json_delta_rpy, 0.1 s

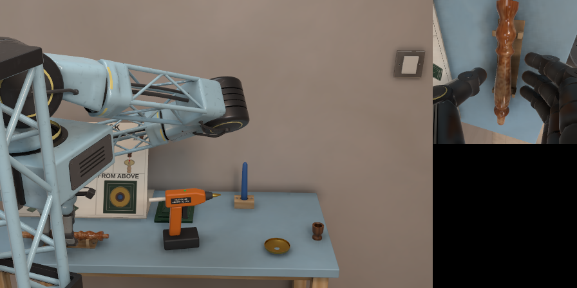R 429 214 54, 25 8 -97, -92 -31 -26, 55, tips 0 -41 176, 30 38 178, 0 38 178, -30 38 178. Camera -658 -627 878, 87 31 -39, 34 -94 0

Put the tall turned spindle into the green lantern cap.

{"arm": {"position": {"x": 0.7, "y": 0.3, "z": -3.1}, "grip": 0.31, "thumb": {"thumb_x": 0.0, "thumb_y": 1.2, "thumb_z": 0.0}, "index": {"index_x": 0.0, "index_y": -1.5, "index_z": 0.0}, "middle": {"middle_x": 0.0, "middle_y": -1.5, "middle_z": 0.0}, "ring": {"ring_x": 0.0, "ring_y": -1.4, "ring_z": 0.0}}}
